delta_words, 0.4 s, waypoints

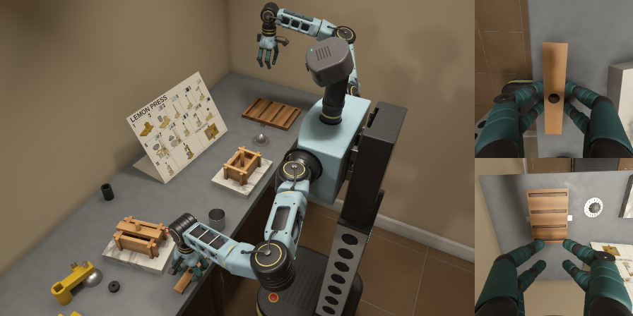R 121 828 1536, 0 100 0, -50 0 -87, 26, tips 18 -21 131, 19 21 130, -19 21 131, -19 -20 131. L -164 1095 676, 0 100 0, -88 0 47, 26, tips 19 21 131, 19 -21 131, -19 -21 131, -19 21 131. Base. Camera 1113, -1 67 74, 100 1 0

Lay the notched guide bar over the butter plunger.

R right 0t500501500i500500500m500500500r500499500 L up 7 close 17t500485494i500524490m500524490r500475489 B500500500
